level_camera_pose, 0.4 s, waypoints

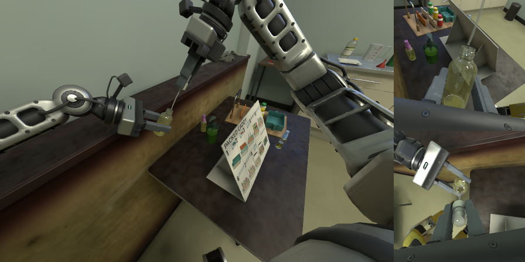R -32 127 332, -51 85 -12, 33 32 89, 21. L -98 251 319, 80 52 29, 31 5 -95, 38. Base. Head -19 41. Camera 526, 0 66 75, 100 0 0
R492532333449585488533532589021 L476563330580552529531505405038 B500500500 E500500

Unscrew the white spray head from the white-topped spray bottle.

R501541346445583492556544570000 L479567333577555532537503407000
